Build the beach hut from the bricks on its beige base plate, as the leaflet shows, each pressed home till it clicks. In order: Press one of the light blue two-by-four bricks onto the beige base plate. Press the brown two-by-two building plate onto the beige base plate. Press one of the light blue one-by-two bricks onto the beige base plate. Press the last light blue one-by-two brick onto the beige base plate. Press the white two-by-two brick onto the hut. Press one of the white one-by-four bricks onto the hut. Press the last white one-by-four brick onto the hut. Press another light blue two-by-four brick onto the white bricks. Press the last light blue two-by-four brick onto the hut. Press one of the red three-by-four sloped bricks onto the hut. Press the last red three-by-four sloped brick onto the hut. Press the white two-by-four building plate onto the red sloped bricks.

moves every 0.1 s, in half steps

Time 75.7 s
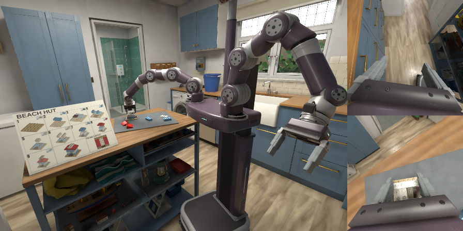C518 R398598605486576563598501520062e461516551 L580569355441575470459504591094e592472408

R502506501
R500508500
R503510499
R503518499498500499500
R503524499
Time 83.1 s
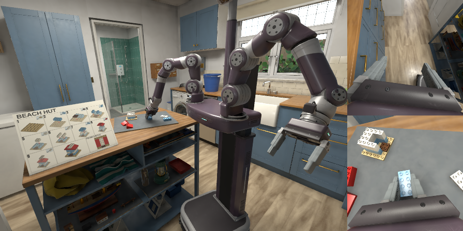C518 R439603582458576549577501564031e494498542 L580569355440574470459504591094e592472408

R464436513500524500500
R442442519501528498500
R424458522501530498500
R415474526500530500500
R412484527500528500500
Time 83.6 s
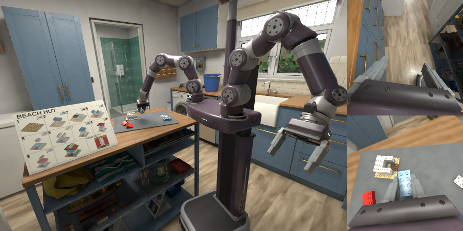C518 R423590588473576558591501542030e479492542 L580569355440574470459504591094e592472408

R414490523502528501500
R422498521501526503500
R442510515501520503500
R463516511501514503500
R484510507
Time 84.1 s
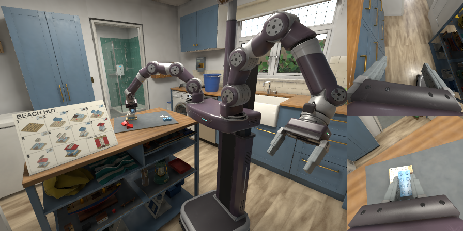C518 R405592593486577563598500521030e465504544 L580569355440575470459504591094e592472408

hold
R502496501502500501500
hold
hold
hold
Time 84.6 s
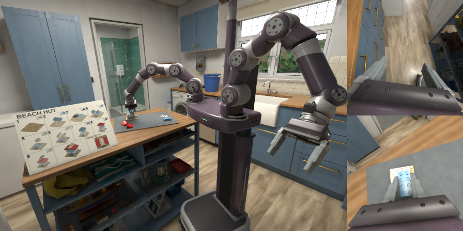C518 R404592593486576563598501521030e464505544 L580569355441575470459504591094e592472408

hold
R501496503
hold
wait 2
R498500511
R497502521
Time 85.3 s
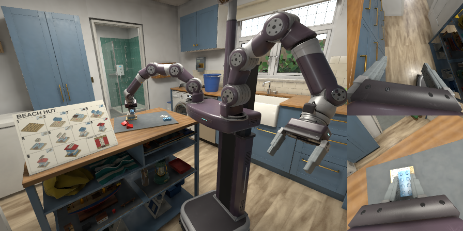C518 R404592594486576563598501521030e464505544 L580569355441575470459504591094e592472408

R496504526
R498506522
R498504515
R499502506
hold
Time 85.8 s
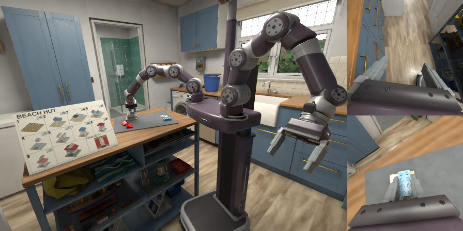C518 R403594599486576563598501521030e463508547 L580569355441574470459504591094e592472408

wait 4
R503498499
hold
hold
hold
R500500500499502502500
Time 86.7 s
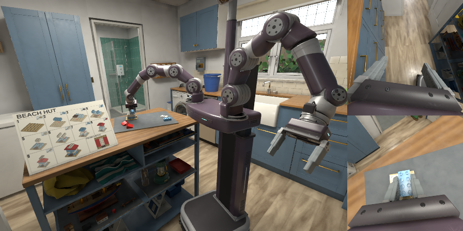C518 R403594599486576563598501520030e464508547 L580569355441574470459504591094e592472408

R500502500
R502504501
R502504501
R502506501498500499500
R503512499
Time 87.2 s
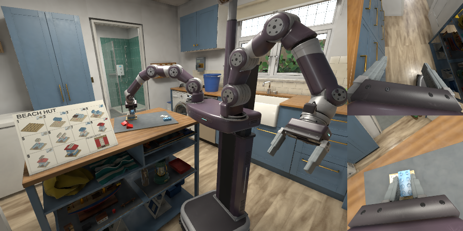C518 R403594599486577563598501520030e463508547 L580569355440574470459504591094e592471408

R503518499
R504522500498500499500
R504528500
R504532500
R504534500497500498500
